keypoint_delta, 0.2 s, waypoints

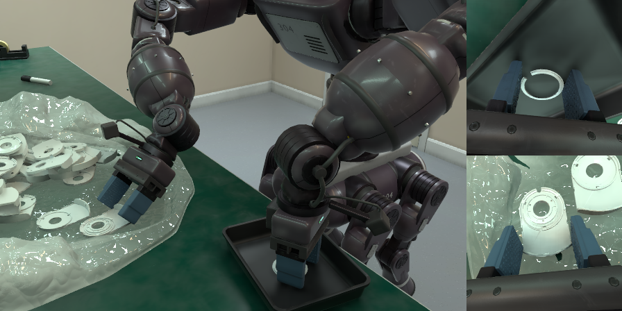R -203 412 655, -55 62 -55, -70 1 71, 59. L 92 422 510, 0 100 0, -49 0 -87, 51. Camera 1188, 0 43 90, 100 1 0

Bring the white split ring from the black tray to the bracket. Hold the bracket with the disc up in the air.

R501481503500500505511500488 L500501500505500508495500490
